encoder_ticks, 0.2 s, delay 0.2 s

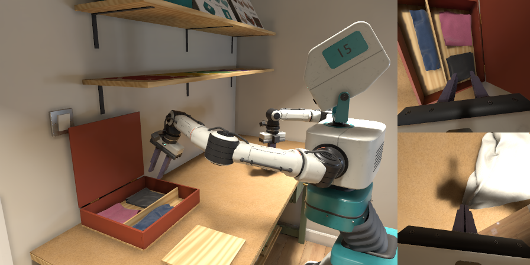R joints 95 55 -88 109 95 -95 -94, 436 -253 64, 0 0 -100, -53 -85 0, 2. L joints 111 47 -104 74 88 -73 -54, 652 361 152, 43 7 -90, 89 14 44, 38. Torso joints 255. Base. Camera -179 1092 596, 62 -75 -25, -77 -63 -1
3128,2672,1045,3284,3124,972,981,2,3307,2584,861,2888,3052,1212,1435,38,255,0,0,2048

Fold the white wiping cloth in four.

3135,2664,1038,3291,3129,975,982,3,3308,2584,862,2887,3053,1210,1434,38,254,0,0,2048
